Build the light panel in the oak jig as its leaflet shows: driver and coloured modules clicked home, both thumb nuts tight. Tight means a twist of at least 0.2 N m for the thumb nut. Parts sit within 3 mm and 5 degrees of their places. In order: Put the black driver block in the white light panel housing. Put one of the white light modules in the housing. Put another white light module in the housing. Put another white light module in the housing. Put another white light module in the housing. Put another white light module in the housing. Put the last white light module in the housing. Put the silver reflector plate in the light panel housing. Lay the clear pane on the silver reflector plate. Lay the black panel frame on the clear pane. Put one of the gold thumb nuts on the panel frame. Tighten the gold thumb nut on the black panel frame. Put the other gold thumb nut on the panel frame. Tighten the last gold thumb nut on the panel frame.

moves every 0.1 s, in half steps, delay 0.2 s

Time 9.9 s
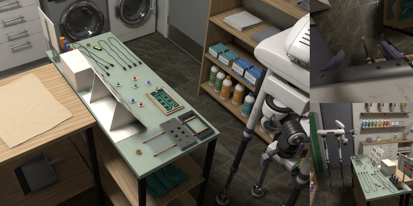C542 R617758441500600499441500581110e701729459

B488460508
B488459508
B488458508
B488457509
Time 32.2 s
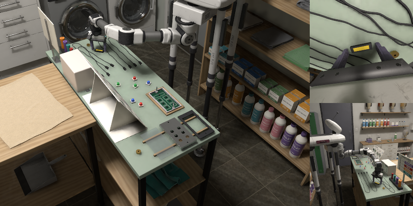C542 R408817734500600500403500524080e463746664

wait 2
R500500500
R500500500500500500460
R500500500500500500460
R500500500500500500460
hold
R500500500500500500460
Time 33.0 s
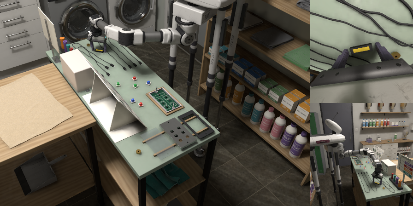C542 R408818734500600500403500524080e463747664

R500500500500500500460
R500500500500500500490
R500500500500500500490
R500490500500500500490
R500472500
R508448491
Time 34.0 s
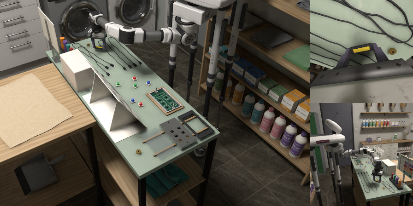C542 R410809732500600500403500524063e465742661

R588498403499482498500
R590500403499478498500
R588500403499476498500
R588500403499476498500
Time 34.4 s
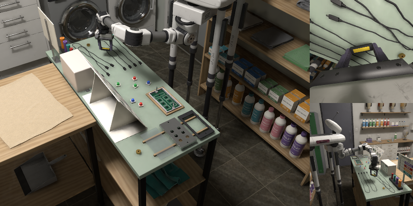C542 R424804715499600500401499516063e476734642

R588502403499476498500
R588500403501476498500
R588500403501476498500
R588500403499476498500
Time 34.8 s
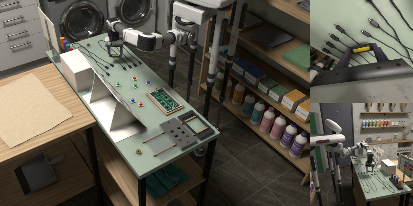C542 R442804696500600500400500499063e495730624

R589502405499474498500e631508441
R589502405500474500500e638532445
R588500403500476500500e649532454
R586500402499476498500
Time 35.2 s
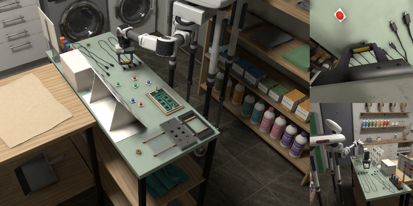C542 R460804676500600500402500482063e519729610

R587500404499476498500
R587500406499476498500
R588500403500476500500
R587500404500476500500
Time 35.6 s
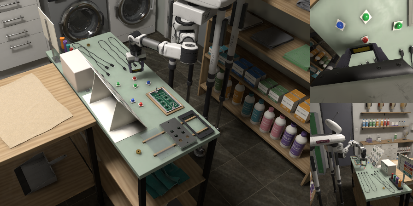C542 R478804657500600501406500466063e550733603

R587500404498478501500
R582500409498482499500
R577502415499486498500
R564504427499490498500
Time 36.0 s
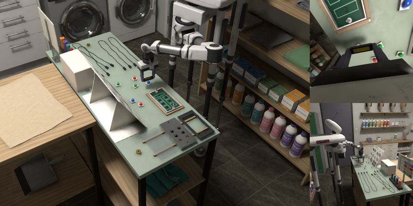C542 R496804637500600501413500451063e582736609

R549506446
R528506469
R511504486500500500500
hold
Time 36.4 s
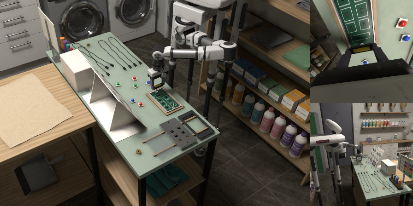C542 R509804622500600500417500445063e599738618

R500500500
hold
R500502500
R499518498
R499536498
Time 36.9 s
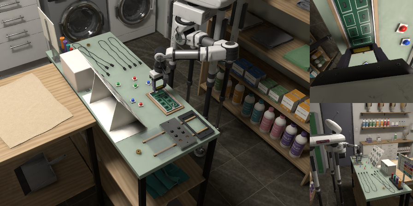C542 R511805621500600500417500445063e601739619

R499548496
R499550496
R499538498
R500526500
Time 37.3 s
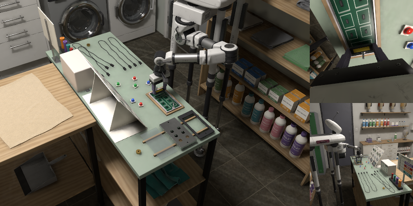C542 R511812620500600501417501445063e600742618

R500518500
R500516500
R500516500
R500514500
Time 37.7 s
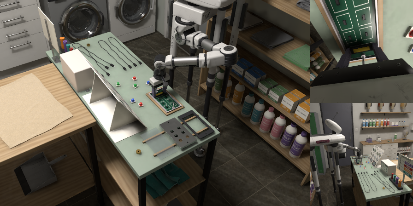C542 R511817620500600500417500445063e600745617

R500508500
R500502500
hold
hold
R500500500
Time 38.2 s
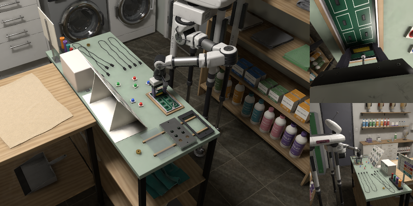C542 R511817620500600500417500445063e600745617

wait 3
R500500500500500500510
R500500500500500500504
hold
R500494500
R500486500
R500470500
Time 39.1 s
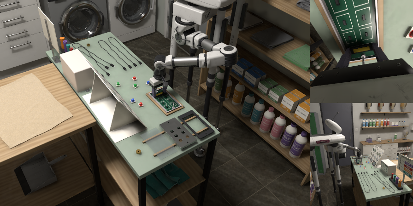C542 R511817620500600500417500445064e600745617

R498456499500502500500
R480448483500508500500
R458446462500516500500
R434460444500528500500
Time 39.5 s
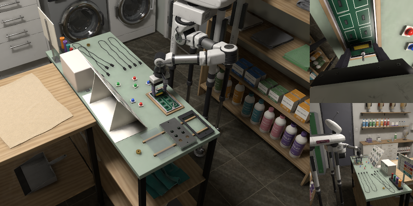C542 R510812620500600500416500445067e600742618

R418482432500540500500
R413500430500542500500
R415508431500540500500
R436516446499526502500
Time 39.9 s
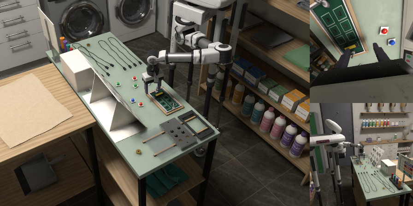C542 R499803610500600500408500461067e589740612

R458526464499512502500
R480524483
hold
hold
